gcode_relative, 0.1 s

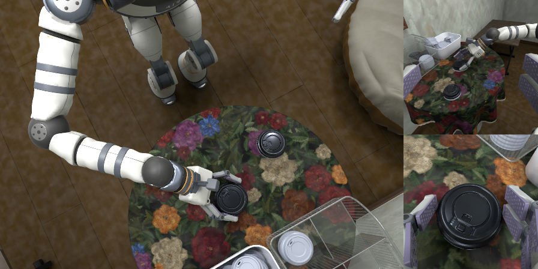R 597 -103 733, 58 55 -60, 75 -65 12, 86. L 331 190 1013, 51 -83 -22, -85 -52 -4, 120. Camera 577 -171 1663, -18 8 -98, 48 88 -1

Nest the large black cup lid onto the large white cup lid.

T1 G91 G1 X0.0 Y0.0 Z0.0 A0.0 B0.0 C0.0 S106.6
